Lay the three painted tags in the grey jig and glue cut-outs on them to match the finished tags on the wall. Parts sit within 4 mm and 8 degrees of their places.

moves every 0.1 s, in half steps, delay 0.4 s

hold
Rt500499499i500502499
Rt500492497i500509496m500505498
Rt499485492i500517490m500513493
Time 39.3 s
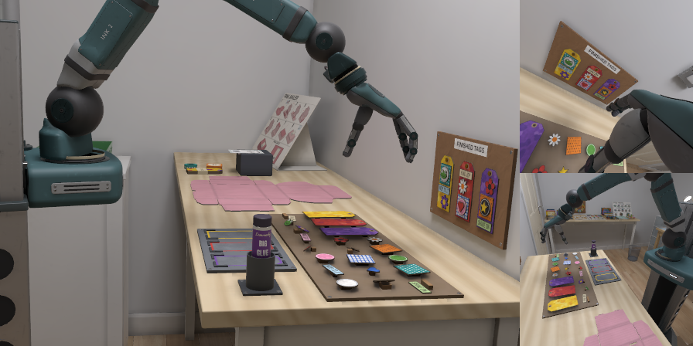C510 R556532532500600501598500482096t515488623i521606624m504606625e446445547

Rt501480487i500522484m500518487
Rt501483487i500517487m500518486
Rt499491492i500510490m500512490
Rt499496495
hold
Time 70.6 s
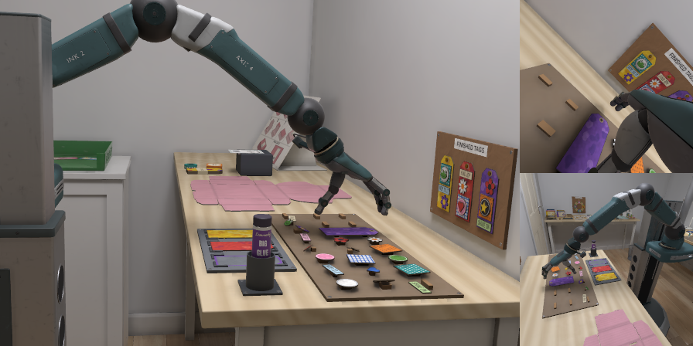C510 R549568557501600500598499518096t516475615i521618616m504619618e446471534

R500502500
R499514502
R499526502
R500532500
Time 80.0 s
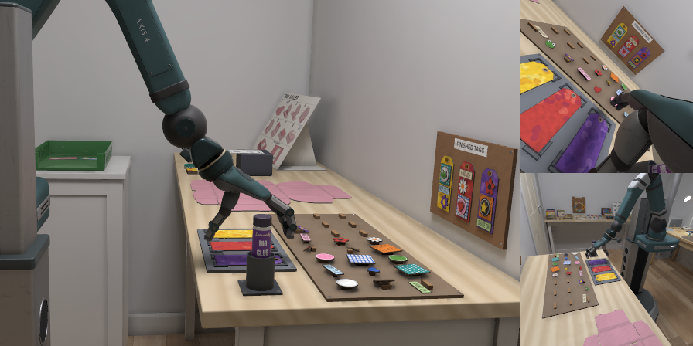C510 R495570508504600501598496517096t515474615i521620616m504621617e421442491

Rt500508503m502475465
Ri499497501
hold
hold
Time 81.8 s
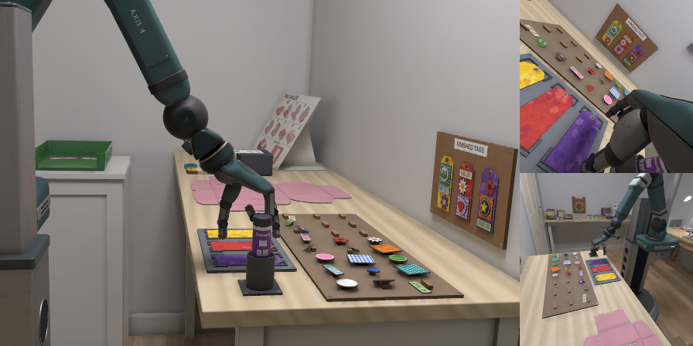C510 R496564503503600501599497513052t516501624i515591626m506544575e417440488

R513484432499516502500t500501498i500500499
R508494450499512502500t500502499i501497499m500500499
R502500471t500501499i501497499
Rt500504499i500499500
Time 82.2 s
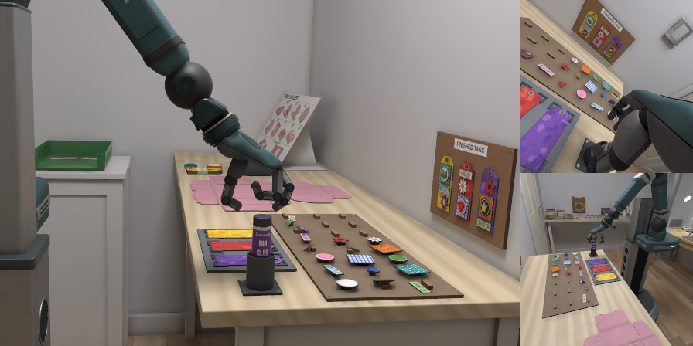C510 R498552488501600500600499500030t516515609i516578610m506544575e407436484

Rt499500500i499500500
Rt500499500
R501502498i500500499
R501516498
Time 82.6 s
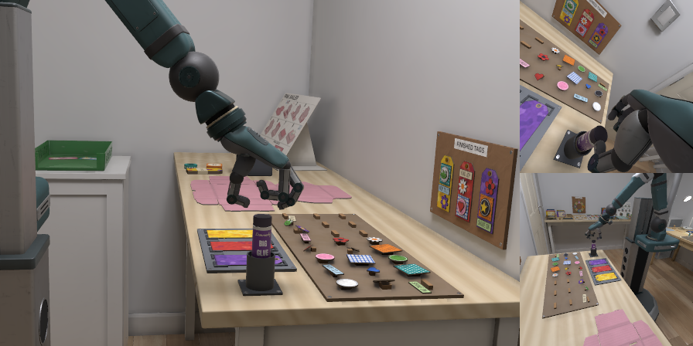C510 R500550477499600500600501491026t516518607i517576608m506544574e408436481

R501528498
R501528498
R500522500
R500516500501500498500
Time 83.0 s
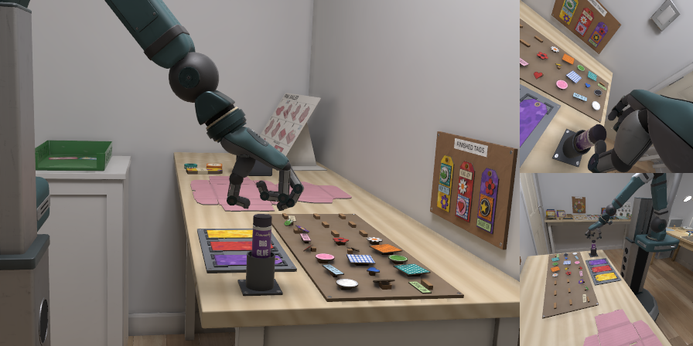C510 R500550476500600500600500491026t516518606i516576608m506544574e408436481

R500510500
hold
hold
Rt501506500i501494500
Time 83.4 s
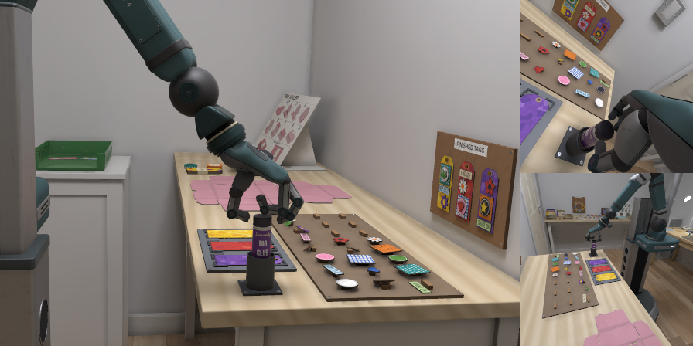C510 R500556476500600500600500491026t516518606i516576607m506544574e412438481

Ri500498500
Rt500503499i500497499m500500499
Rt500507500i500495501m500500501
Ri500496501m500500501
Rt500502501i500496501
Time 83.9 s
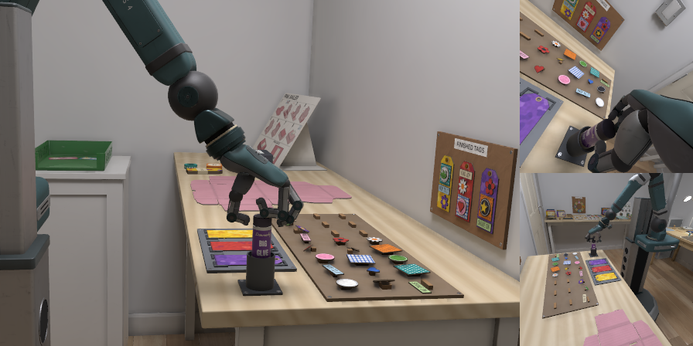C510 R501557476500600500600500491025t516519606i516575607m506544574e413438481

Rt500496500i500499500
Rt500499499i501496498m500500498
Rt500504498i501493497m500500497
Rt501508497i502491496m500500497
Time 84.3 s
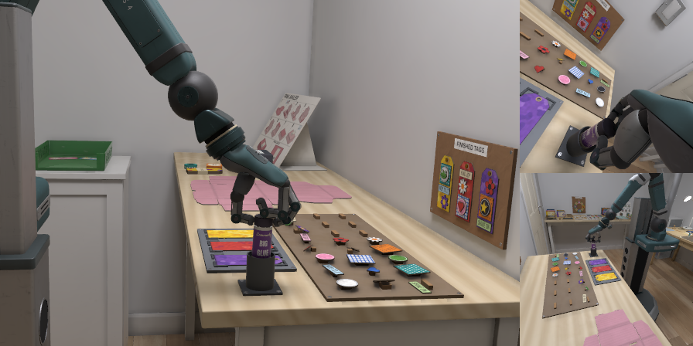C510 R501557476500600500600500491014t517527606i517569608m506544574e413438481

Ri501493498m500500497
Rt501508497i501492497m500500497
Rm500500497
Rm500500497
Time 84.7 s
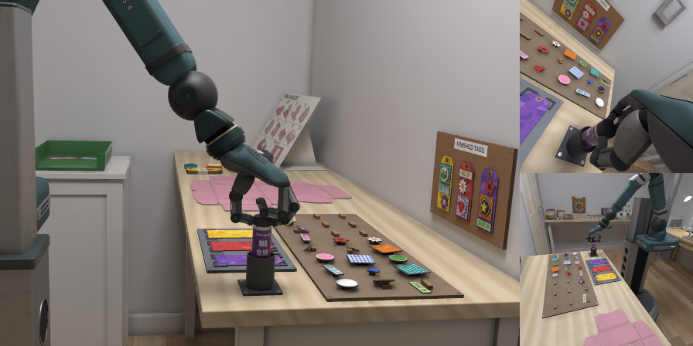C510 R501557476500600500600500491014t517526606i517566607m506544573e413438481

Rm500500497
R500498500
R500482500i501491497m500500497
R500462500
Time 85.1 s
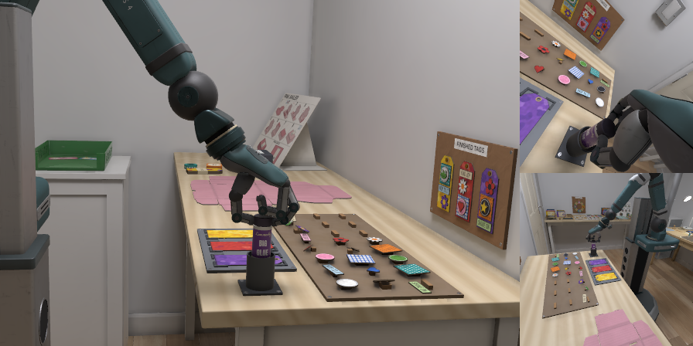C510 R501557476500600500600500491013t517527606i517566607m506544569e413438481

R499438502
R499426504i502491496m500501498
R494440521500494500500
R486466544500490500500
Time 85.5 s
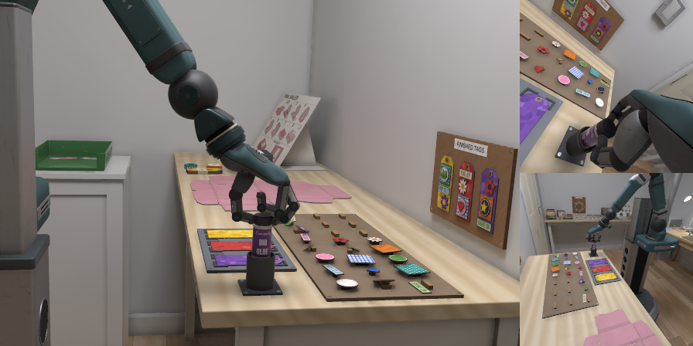C510 R501555476500600500600500491013t517527606i517566607m506544566e412438481

R478490569500484500500
R471506587499478502500
R468520597500476500500
R468530601500474500500
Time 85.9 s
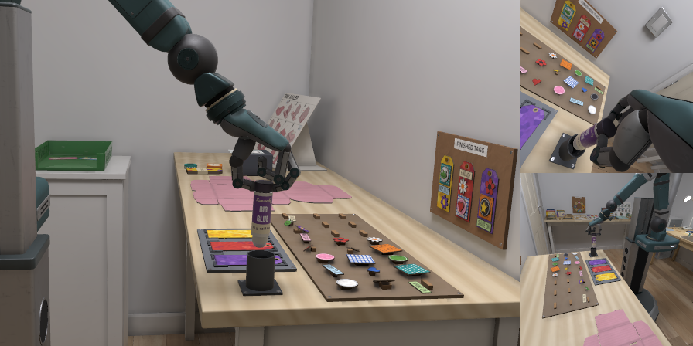C510 R500542478500600500600500492013t517527606i518566608m506545563e401435482

R468532601502474501500
R468532601502474501500
R469532599502474501500
R471530594502476501500
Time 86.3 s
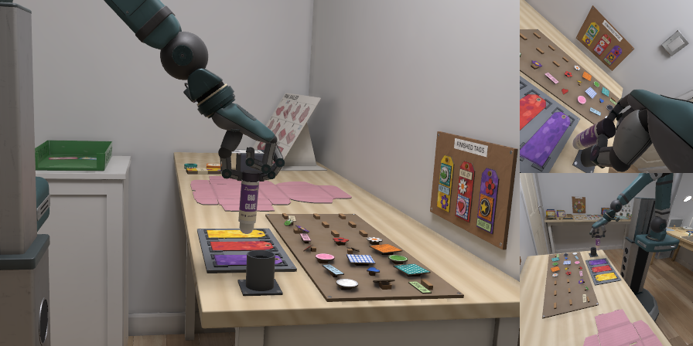C510 R494542495500600499600500507013t518527606i518566608m506545563e397434485

R476524574502482501500
R482518553502488501500
R489510530
R495504513500498500500
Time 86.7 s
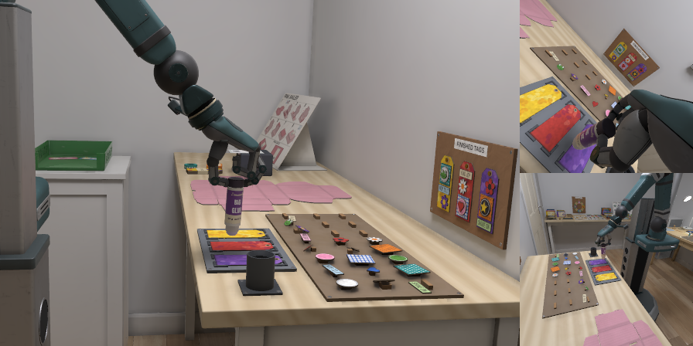C510 R488549515500600499596500526013t518527606i518566608m506545563e400434488

R498500506500498500500
R499498502
R500500500
R505512498
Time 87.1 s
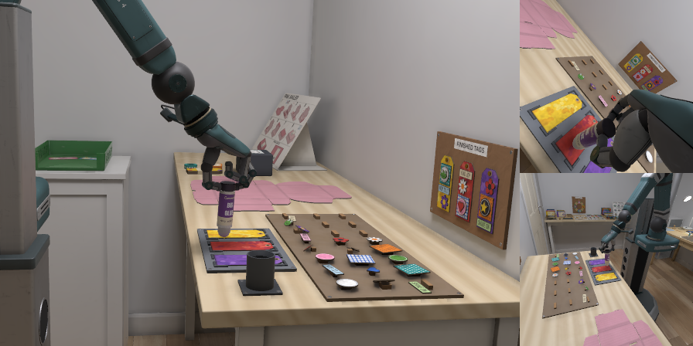C510 R484553526500600500593500536013t518527606i518566608m506545563e403435491

R508522497502502501500
R507524498
R503518499
R500500500501500498500
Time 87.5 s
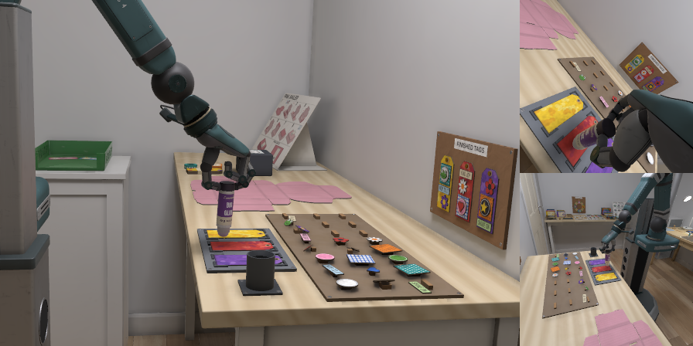C510 R484553527500600500593500536013t518527606i518566608m506545563e403435492

R499484502
R504478512500498500500
R511480528500494500500
R521488551500490500500
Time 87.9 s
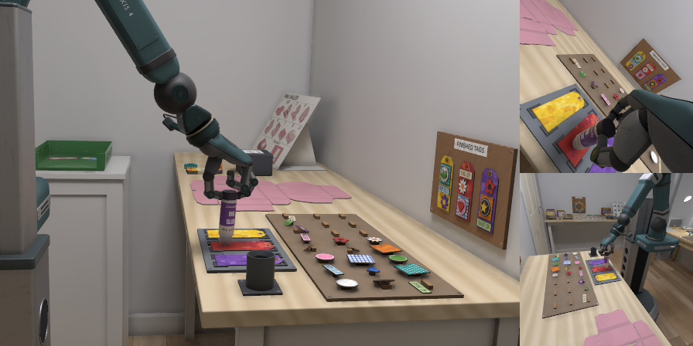C510 R485558526500600500594500535013t518527606i518566608m506545563e407437493

R529496571500486500500
R532500580500486500500
R531500578500488500500
R522508560500490500500
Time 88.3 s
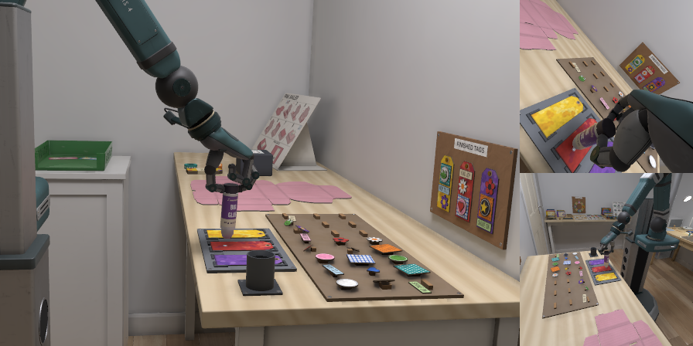C510 R486554529500600500593500537013t518527606i518566608m506545563e405436493

R511518538
R504522518
R500516506
R499500502501500498500
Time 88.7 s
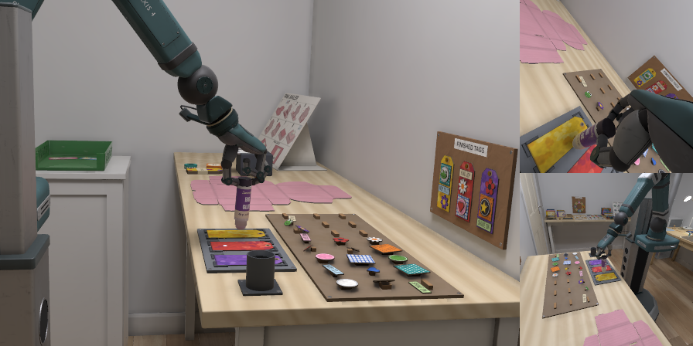C510 R493554545500600500589500546013t518527606i518566608m506545563e412440499

R499484497
R502478488500502500500
R507480475500506500500
R517488455500510500500
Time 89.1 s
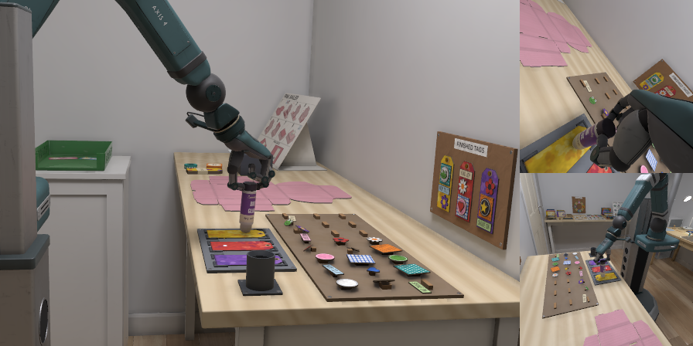C510 R494558550500600500588500548013t518527606i518566608m506545563e417442503

R523496438500514500500
R527500429500518500500
R524500430500516500500
R518508447500512500500
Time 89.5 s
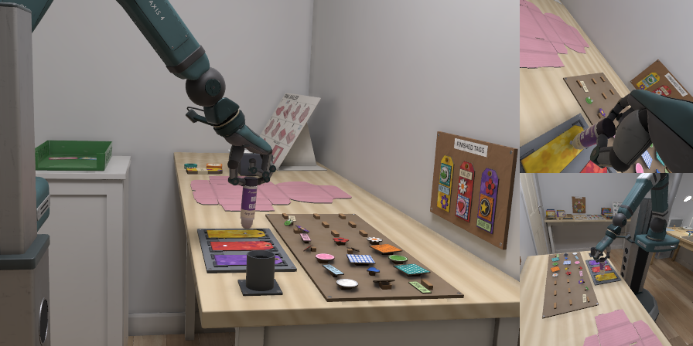C510 R495554547500600500589500547013t518527606i518566608m506545563e415441501

R513518466500508500500
R506522483
R503518493
R501500498
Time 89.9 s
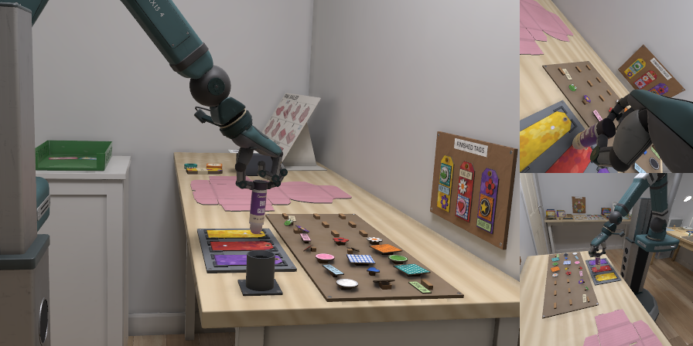C510 R500554534500600500593500536013t518527606i518566608m506545563e415440496

R501482498
R498474499t499506498
R498476499
R500486500
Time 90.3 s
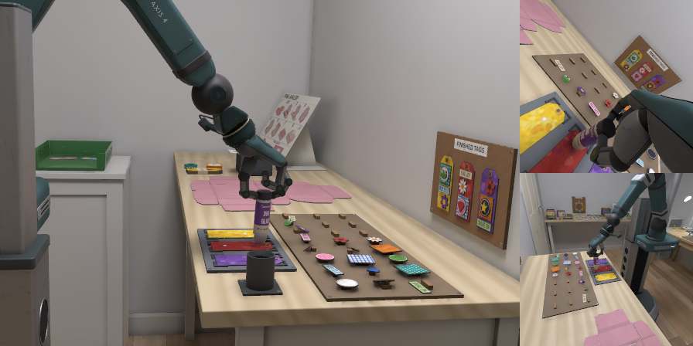C510 R502558529500600500595500532013t518527606i518566608m506545563e418441496

hold
hold
hold
R499494485500502500500
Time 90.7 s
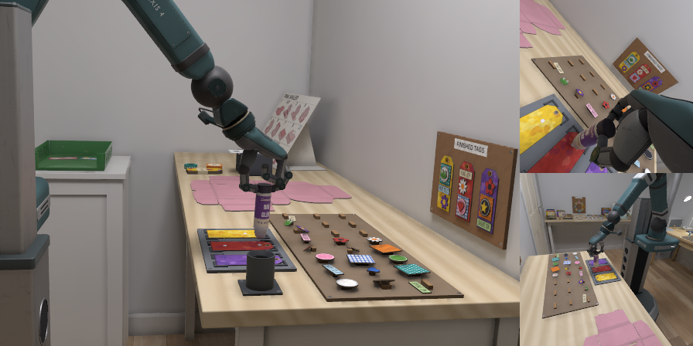C510 R502554529500600500595500533013t517527606i518566608m506545563e415440495

R498488465500508500500
R498480442500512500500
R499474425500516500500
R498472414500520500500t501506498
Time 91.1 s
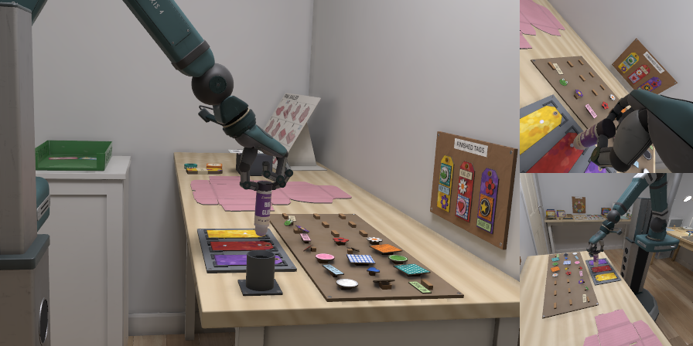C510 R502553529500600500595500532013t517527607i518566608m506545563e415440495

R499470406500522500500
R499468401499522502500
R499470399497522501500
R498474399498522499500
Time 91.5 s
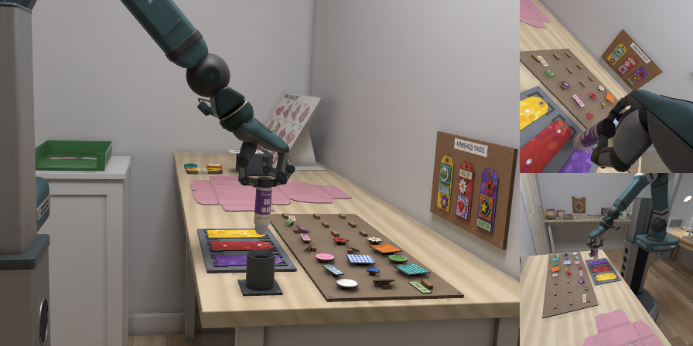C510 R501548516501600501597499522013t517527607i518566608m506545563e410438491

R498480399498522499500
R499490408499520502500
R500504421499518502500
R501526447498512499500
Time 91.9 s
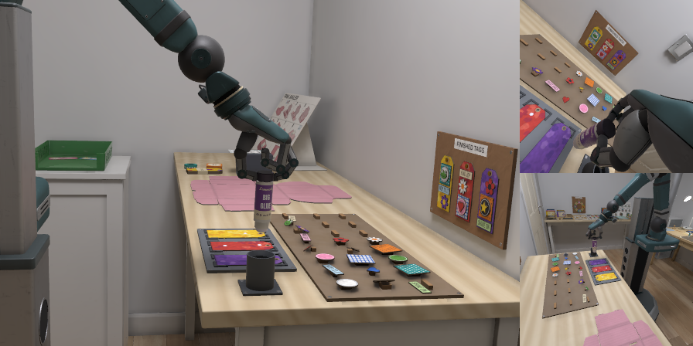C510 R501542495500600501600500506013t517527607i518566608m506545563e403435486

R500546472
R498554489500502500500
R500554496
R499544497
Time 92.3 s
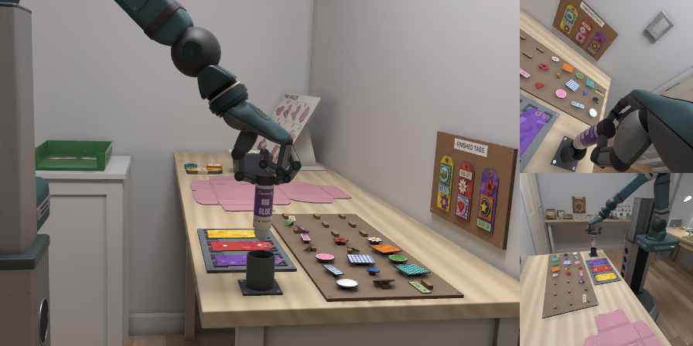C510 R501541478500600500600500491013t517527607i518566608m506545563e401435482

R501532498
R500518500
R500510500t500504498i501494497
R500504500t500502499i500498499
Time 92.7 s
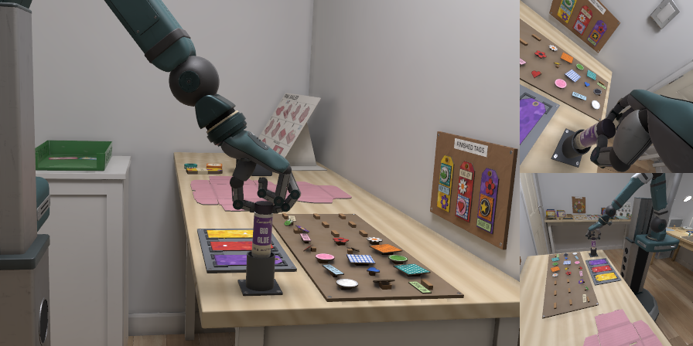C510 R501553476500600500599500490013t517527607i518566608m506545563e409437481

Rt500499500i500501500
Rt500496500i500503500
Rt500494501i500505500
Rt498491501i499509499m500499505
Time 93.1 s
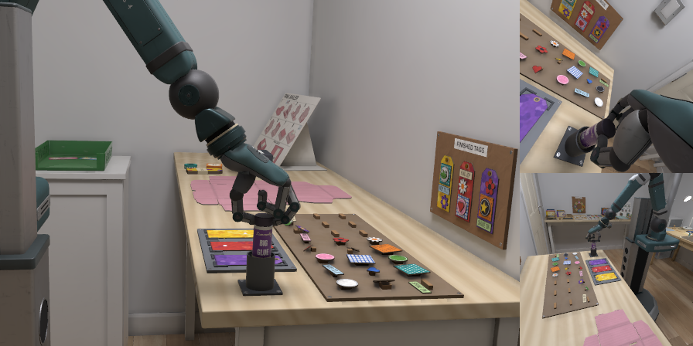C510 R501556476500600500599500490014t517527607i518566608m506545563e413438481

Rt499494500i499507500m500498507
Rt500497499i499503500m500498508
Rt500500499m500500506
Rm500501504
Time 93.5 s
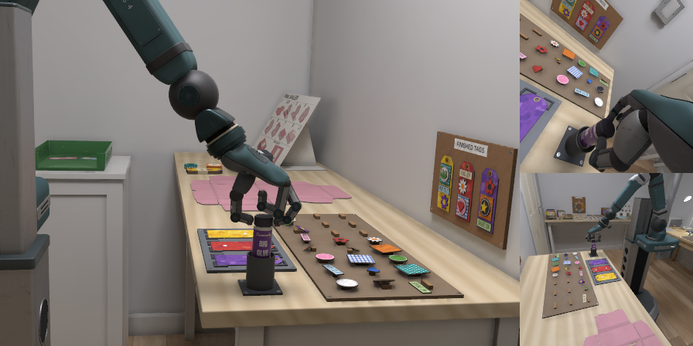C510 R501556476500600500599500490020t517522607i518570608m506545563e413438481

hold
Rm500500502
Rm500500501
R500498500
